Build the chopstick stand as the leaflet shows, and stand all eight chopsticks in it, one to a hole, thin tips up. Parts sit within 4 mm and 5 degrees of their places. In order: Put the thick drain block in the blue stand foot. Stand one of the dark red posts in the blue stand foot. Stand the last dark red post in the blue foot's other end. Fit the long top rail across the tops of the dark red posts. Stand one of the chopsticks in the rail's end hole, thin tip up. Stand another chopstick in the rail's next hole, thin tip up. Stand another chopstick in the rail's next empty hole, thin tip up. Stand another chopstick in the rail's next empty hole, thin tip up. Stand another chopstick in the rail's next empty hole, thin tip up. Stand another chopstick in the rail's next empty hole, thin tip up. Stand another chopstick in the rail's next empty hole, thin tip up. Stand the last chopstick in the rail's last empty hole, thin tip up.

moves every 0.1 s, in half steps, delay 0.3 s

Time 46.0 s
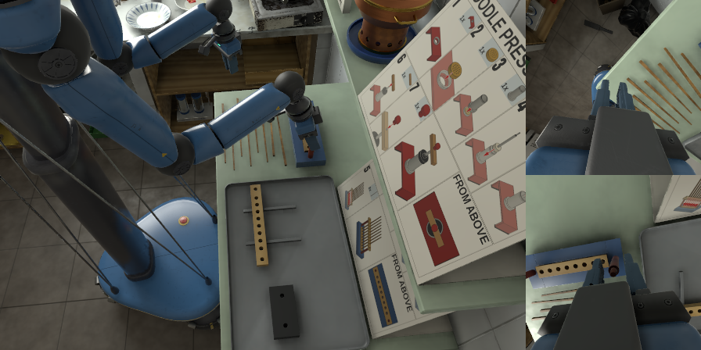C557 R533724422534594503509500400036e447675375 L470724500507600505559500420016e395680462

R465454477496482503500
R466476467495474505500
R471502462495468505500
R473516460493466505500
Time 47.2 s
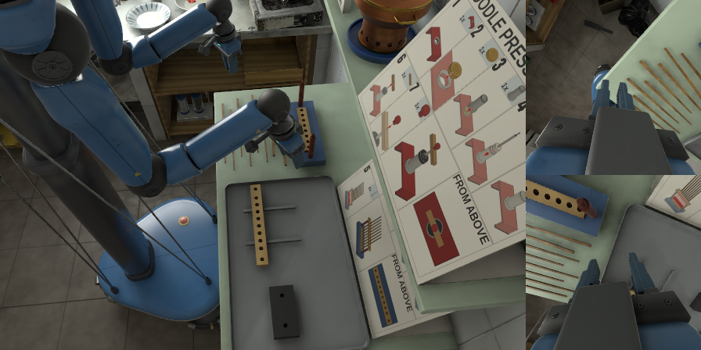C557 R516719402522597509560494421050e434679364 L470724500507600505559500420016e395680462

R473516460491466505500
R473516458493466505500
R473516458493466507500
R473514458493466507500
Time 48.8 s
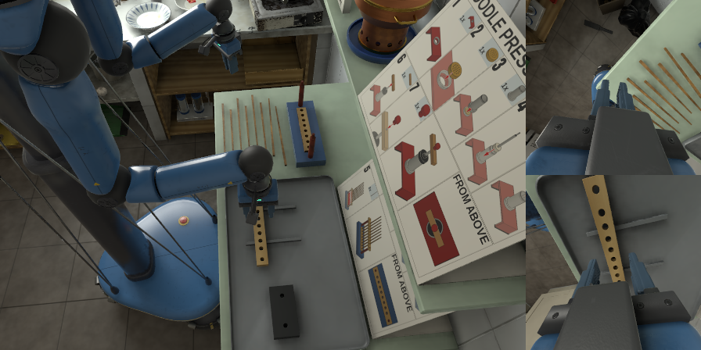C557 R494732367500600501600500508050e415680358 L470724500507600505559500420016e395680462

hold
R500514500
R500530500
R498540500
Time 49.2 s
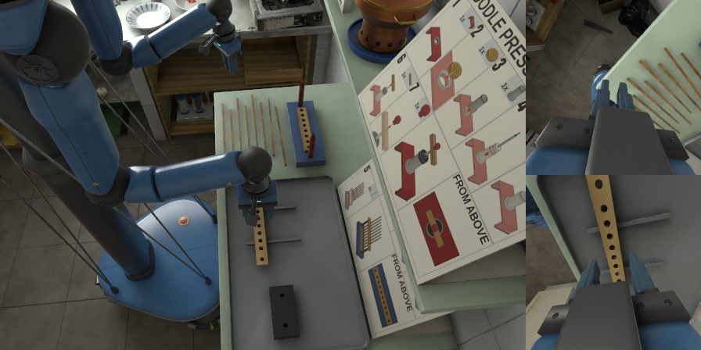C557 R493732367500600500600500510050e414680358 L470724500507600505559500420016e395680462

R498544500
R500538500
R500526500
R500514500
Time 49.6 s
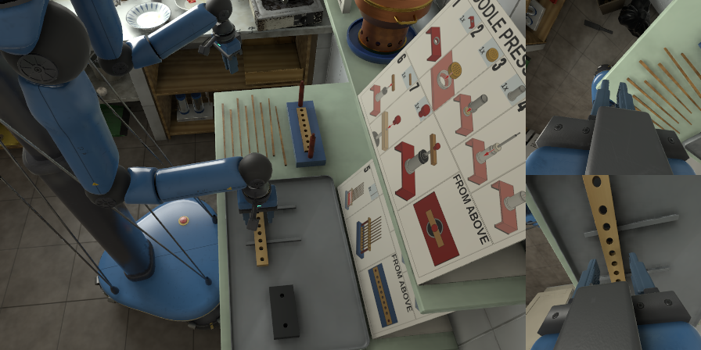C557 R493739367500600500600500509050e414680358 L470724500507600505559500420016e395680462

hold
hold
R500498500500500500460
R500498500500500500460
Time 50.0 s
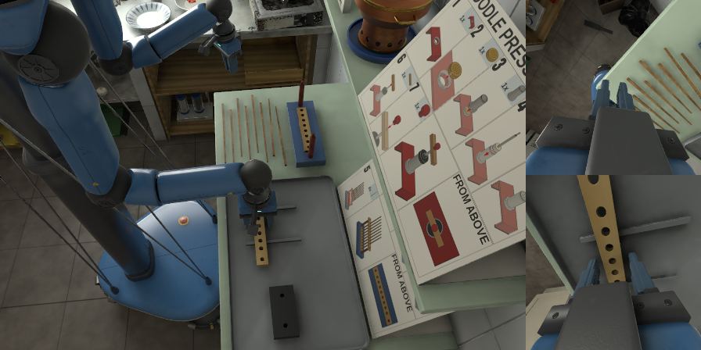C557 R493745367500600500600500509050e414680358 L470724500507600505559500420016e395680462

R500500500500500500460
hold
hold
R500498500500500500462
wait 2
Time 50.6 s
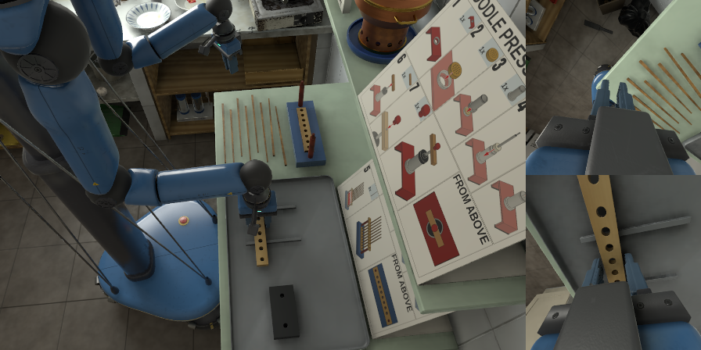C557 R493745367500600500600500509031e414680358 L470724500507600505559500420016e395680462

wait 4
R500480502
R501460506
R509444523
R518436545
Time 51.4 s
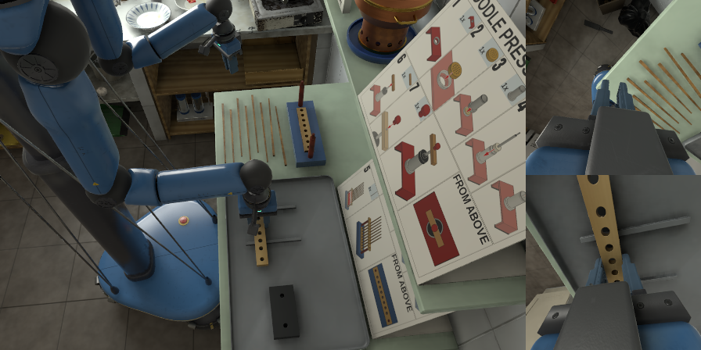C557 R493744367500600500600500509029e414680358 L470724500507600505559500420016e395680462

R527446568
R531462585
R534470591
R536470592
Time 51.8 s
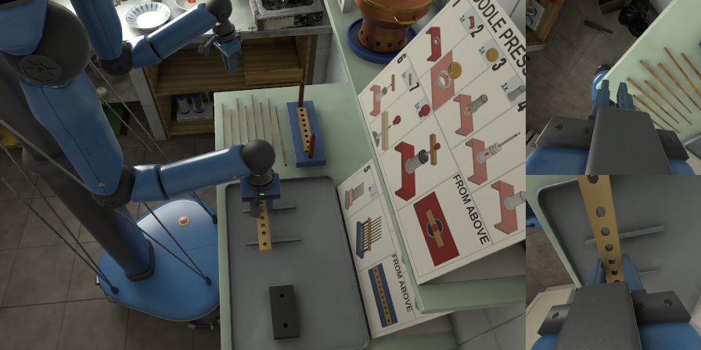C557 R495733372500600500600500509029e417680358 L470723500507600505559500420016e395680462

R536470592
R534470591
R534470591
R534470591
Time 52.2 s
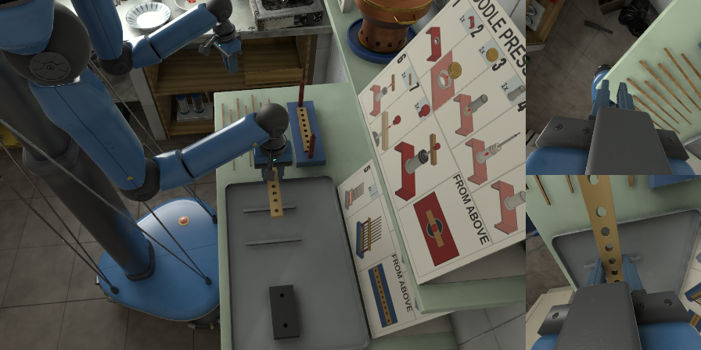C557 R503725391500600499600500509029e430680362 L470724500507600505559500420016e395680462

R534470591
R535472589
R533472585
R530474577
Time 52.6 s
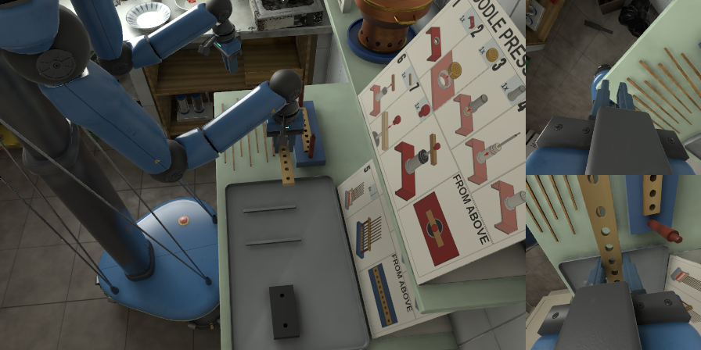C557 R512718414500600499600500509029e444677372 L470724500507600505559500420016e395680462

R523480557
R513486536
R506494517
hold
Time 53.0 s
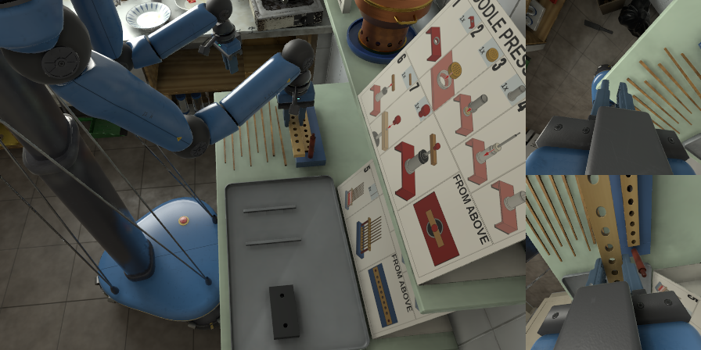C557 R519713432500600499600500510029e456671384 L470724500507600505559500420016e395680462

hold
hold
R500498500
hold
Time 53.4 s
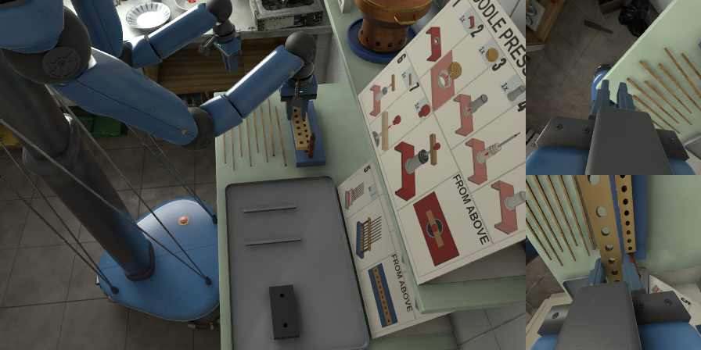C557 R520712436500600500600500509029e459668387 L470724500507600505559500420016e395680462

hold
hold
R500498498
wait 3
R514498518
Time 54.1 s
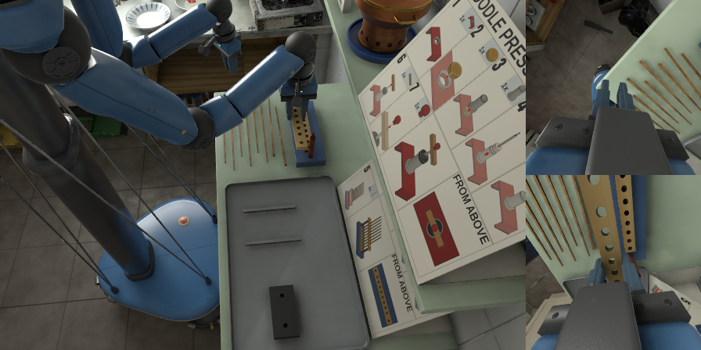C557 R520711436500600500600500509029e459668387 L470724500507600505559500420016e395680462

R528498536
R532498545
R531502542
R524502533
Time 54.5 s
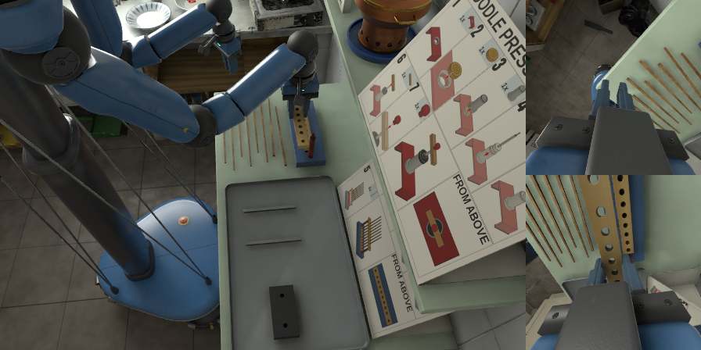C557 R521711437500600500600500509029e460667388 L470724500507600505559500420016e395680462

R517500522
R510502513
R505504507
R502506502
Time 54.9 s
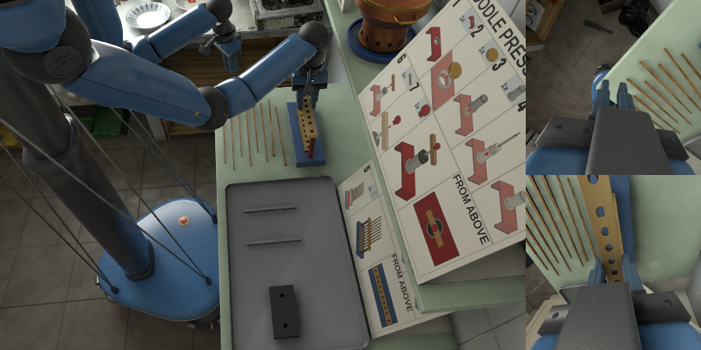C557 R528712447500600499600500509029e467661395 L470724500507600505559500420016e395680462

R500506500
R500510500
R500512500
R500514500
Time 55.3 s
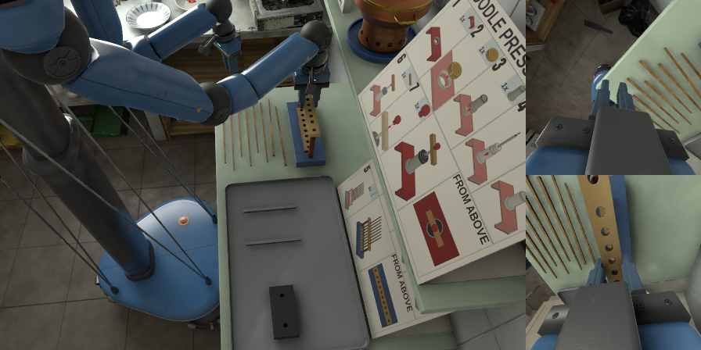C557 R529713448500600500600500509029e468659397 L470724500507600505559500420016e395680462

R498516498
R498514498
R500510500
hold
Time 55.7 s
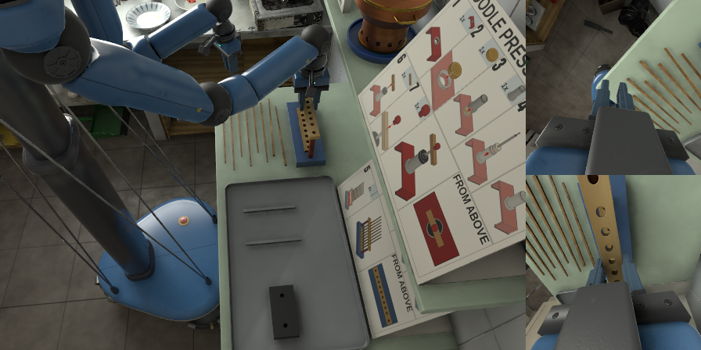C557 R530716448500600500600500509029e468659397 L470724500507600505559500420016e395680462

hold
hold
hold
hold
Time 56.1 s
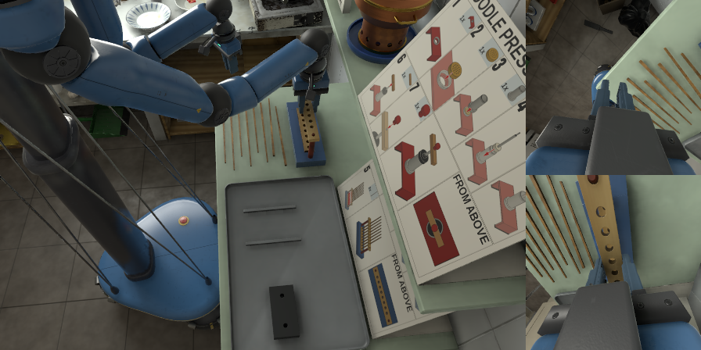C557 R530718448500600500600500509029e468659397 L470724500507600505559500420016e395680462

R498500500500500500517
hold
hold
hold
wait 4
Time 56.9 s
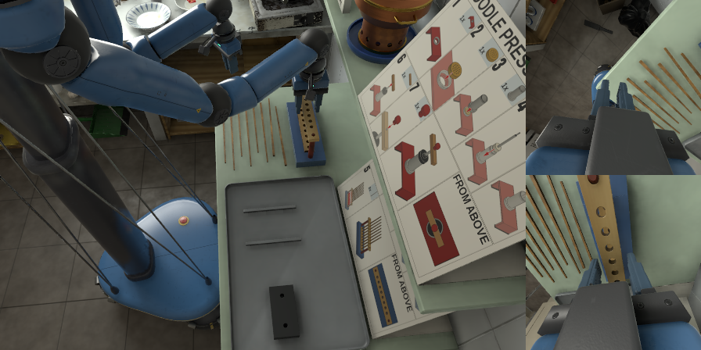C557 R529718448500600500600500509046e468659397 L470724500507600505559500420016e395680462

R501478496 L508502487498494502500
R497458492504502499540 L516504474496488501500
R488454470512508498540 L526506459492480503500
R477462447521516497540 L533508446489474505500
R470470434527518495540 L539508436487470506500
R469474429529518496540 L541510435487470504500
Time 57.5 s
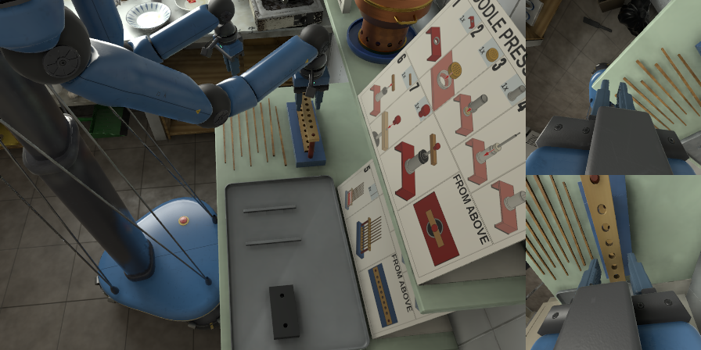C557 R529713447501600501600499509046e467660395 L472724497506600504563499422016e396680463

R469476429529520496535 L543510435487470504500
R469476431529520496500 L543510435485468504500
R471474432529518496500 L543510437485468504500
R471474432527518495500 L543510437487468504500
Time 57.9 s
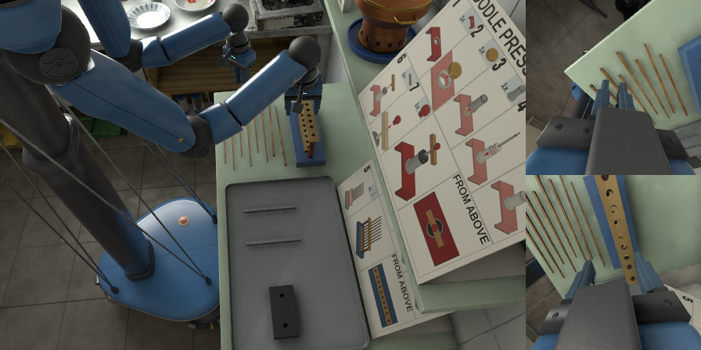C557 R523706434505598519600496496073e456671381 L480726484502600496578496438016e403680465

R471476430527520495500 L543510435487468506500
R471474430529520496500 L541510435485470506500
R471474430529518494500 L543508435487470504500
R471474432527518493500 L545508437487468504500
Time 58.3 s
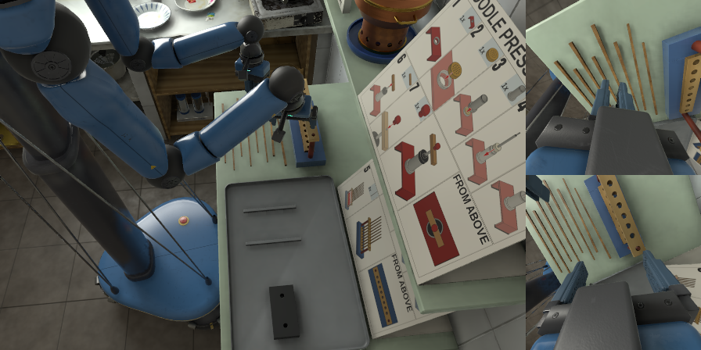C557 R517700419513591539598494480094e441678367 L490729470500599487591494460016e411679466

R472474434527518495500 L543508437487468504500
R476476440525516497500 L543510437487468504500
R482484455519512496500 L542510441487470504500
R488490470510508497500 L537508448488474502500
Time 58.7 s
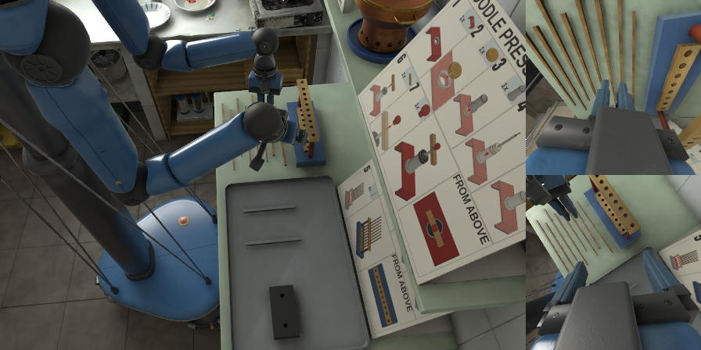C557 R511695405522582553594496467094e424680359 L498731457500598478598496480016e420677465

R494494485504504499500 L527504461492482503500
L517502476494488501500
L508502489
L503500496
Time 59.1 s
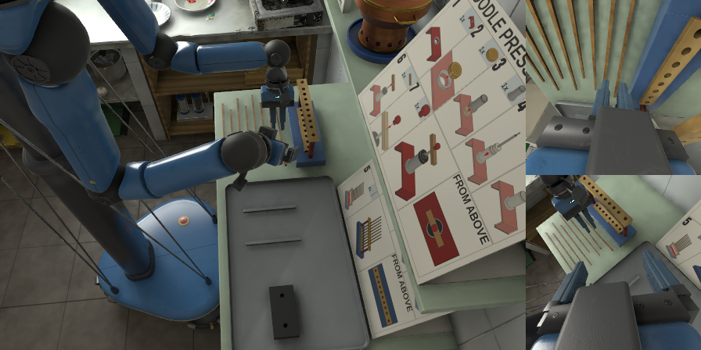C557 R506690393532571563590499456094e414680360 L509733442503595468600499506016e427675463

L500498500500500500500
hold
hold
hold
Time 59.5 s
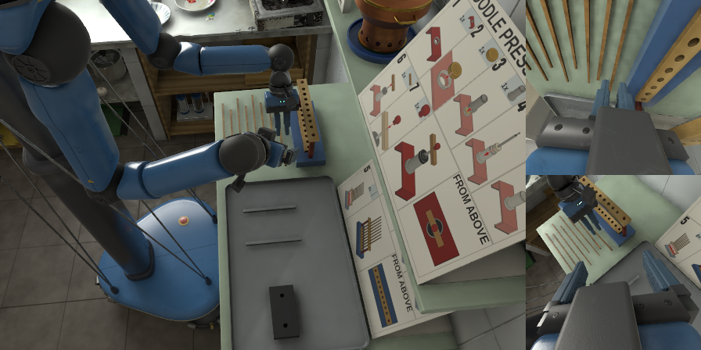C557 R506690392532570564590499456094e413679360 L511734438504594466599500511016e429675462

R500502500
hold
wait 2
L498508512
L496516528
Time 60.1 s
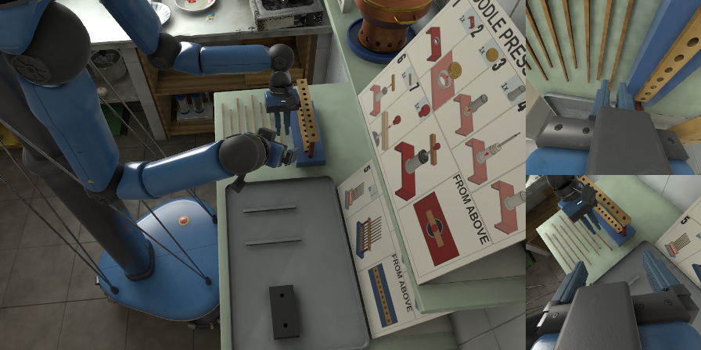C557 R506691392532570563590499456094e413679360 L511734439504594466599500511016e429675462

L494526544
L495532556
L493536554
L494534544
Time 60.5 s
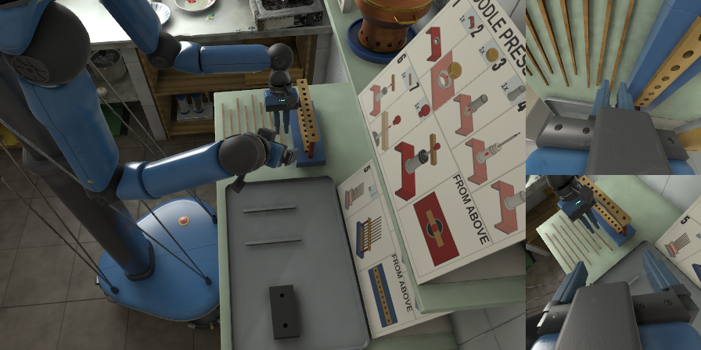C557 R506691392532570564590499456094e413679360 L511736441504594466599500511016e429675463

R500500498 L497528524
L501522508
L500512500
hold
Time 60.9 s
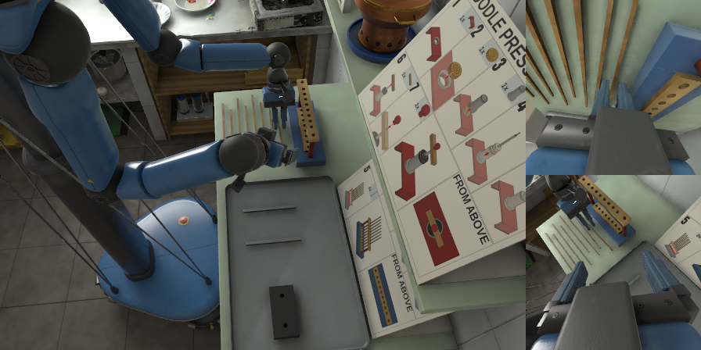C557 R506690392532570563590499456094e413679360 L509744453504594466599500511016e429675466

hold
L500500500500500500484
hold
hold
L500498500
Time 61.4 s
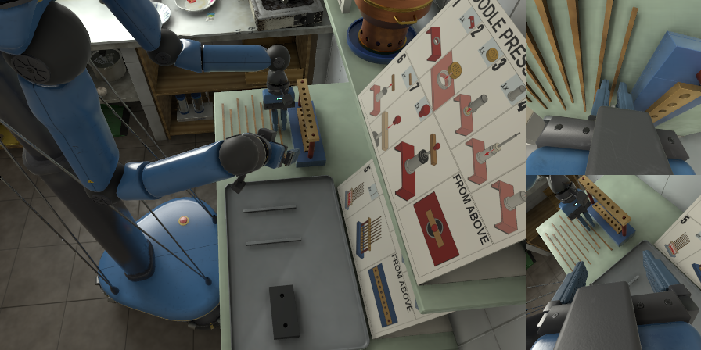C557 R506691392532570563590499456094e413679360 L509746454504594466599500511016e429675467

hold
hold
hold
hold
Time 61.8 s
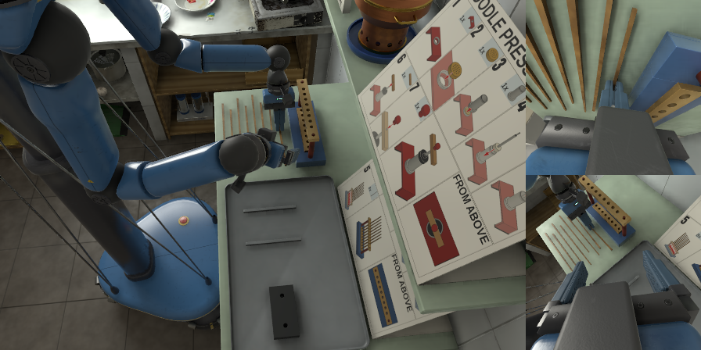C557 R506691392532570563590499456094e413679360 L509746454504594466599500511004e429675467

L500482500
L500466500502502498500
L496462497506510497500
L495464495513520494500
L493468495517526492500
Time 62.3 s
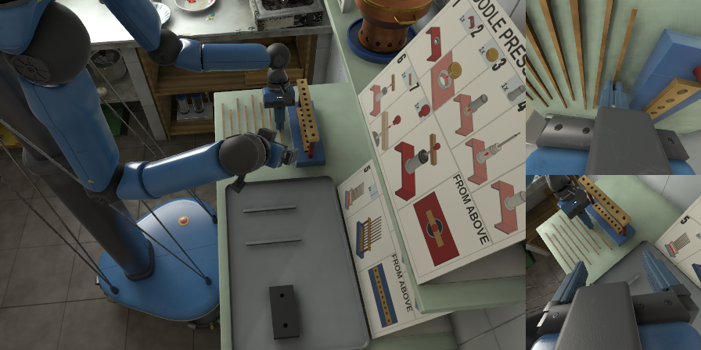C557 R506691392532570563590499456094e413679360 L509743454504594466599500511004e429675467

L493474493517528490500
L493476493519530490500
L493476493519530490500
L495476493519528490500
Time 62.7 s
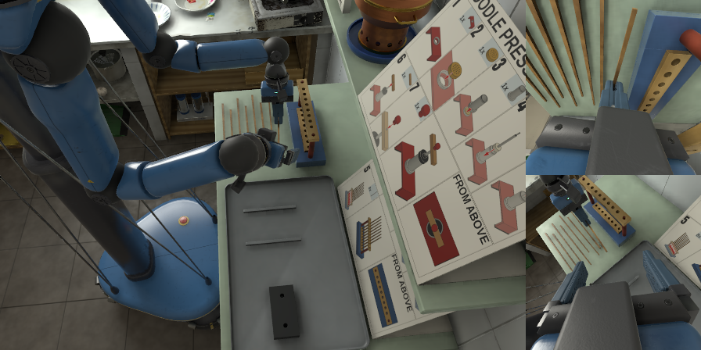C557 R506691392532570563590499456094e413679360 L508736453504597476600494495004e426676465

L495474493519528490500
L495474493519530490500
L495476493519530490500
L495474493519530490500
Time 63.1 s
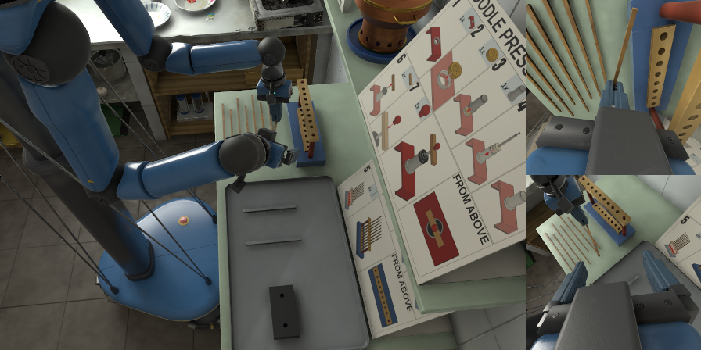C557 R506691392532570563590499456094e413679360 L507731451508599489595489472004e423677463

L495474493519530490500
L495474493517528490500
L495474493518528488500
L495474493520530488500
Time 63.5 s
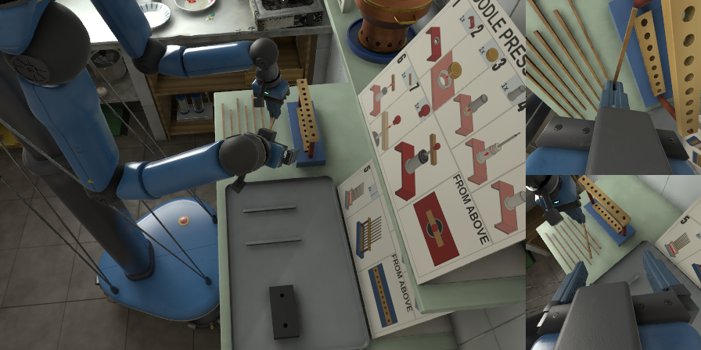C557 R506691392532570563590499456094e413679360 L506725450515599501585488448004e419678461

L495474491519530490500
L497472492519528490500
L497472492520530488500
L499472490516530488500
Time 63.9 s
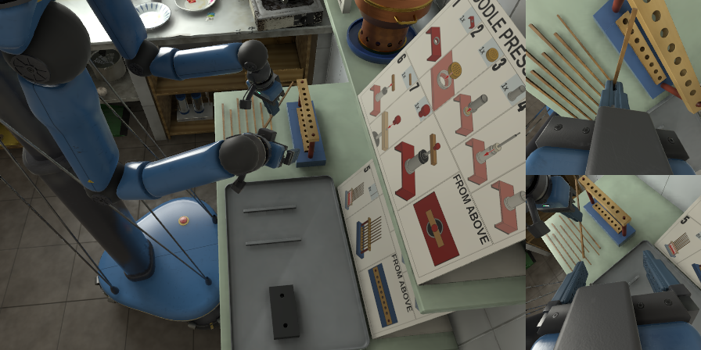C557 R506691392532570563590499456094e413679360 L505719448524596511570491429004e415679460

L506470489512530485500
L509468489510530483500
L512468487507530481500
L516466488501530478500
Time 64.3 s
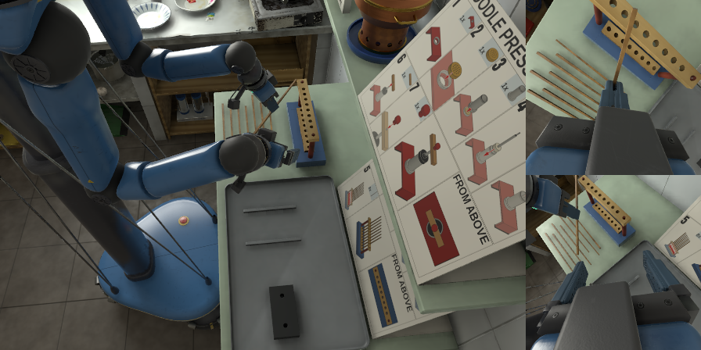C557 R506691392532570563590499456094e413679360 L505713446536592517551496414004e410679460

L520466488499530478500
L520466486499530478500
L520466486499528478500
L520466486497528479500
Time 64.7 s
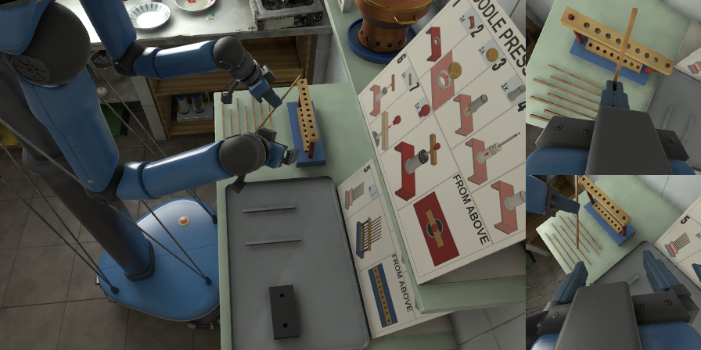C557 R506691392532570563590499456094e413679360 L508705443553584510529493405004e405680462

L518466486497530479500
L518464486497530477500
L518464484497530477500
L518464484499530478500
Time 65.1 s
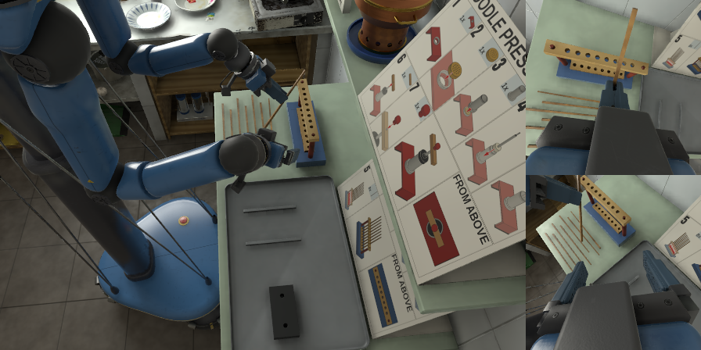C557 R506691392532570563590499456094e413679360 L512698440566575495505489401004e401680463

L516464486499528478500
L516464486497528477500
L516464484497530477500
L516464484497530477500
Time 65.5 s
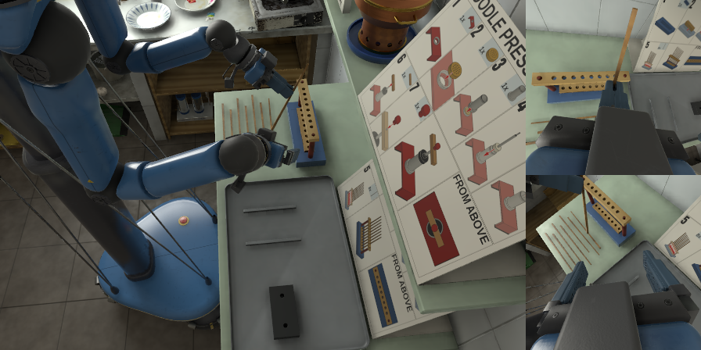C557 R506691392532570563590499456094e413679360 L516690437575562478480489403004e398680464

L514464486497530479500
L514464486499530480500
L514466486499528478500
L522470485499526480500
